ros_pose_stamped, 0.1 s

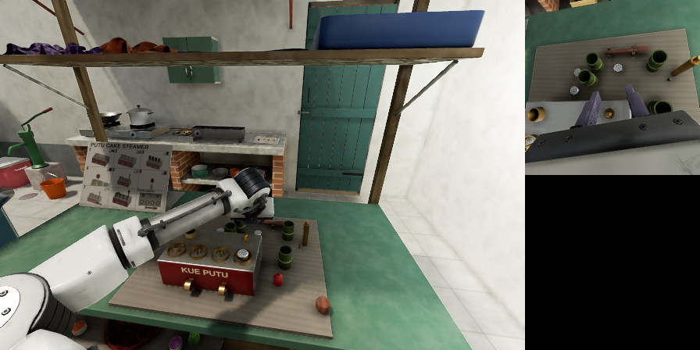R 751 246 150, 55 23 -80, 37 -93 -2, 45. Base. Head 20 24. Camera 257 32 539, 86 31 -41, 34 -94 0
pose: {position: {x: 0.7512, y: 0.2460, z: 0.1500}, orientation: {x: -0.933, y: -0.178, z: -0.305, w: 0.066}}
gripper: {position: 0.0448}
base: {forward: 0.0000, left: 0.0000, turn_left: 0.000}
head: {pan: 0.351, tilt: 0.421}

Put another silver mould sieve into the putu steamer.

pose: {position: {x: 0.7991, y: 0.2565, z: 0.1244}, orientation: {x: -0.946, y: -0.155, z: -0.278, w: 0.054}}
base: {forward: -0.0001, left: -0.0001, turn_left: 0.000}
